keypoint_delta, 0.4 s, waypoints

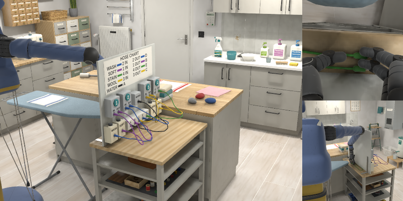R -212 1126 2780, 6 100 -3, 52 0 86, 26, tips 0 -25 158, 15 24 160, -15 24 160. Base. Camera 1134, -1 32 95, 100 2 0

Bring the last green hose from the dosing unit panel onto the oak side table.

R500499500497501496502501504t500499500i500499501m500501500 B500500500
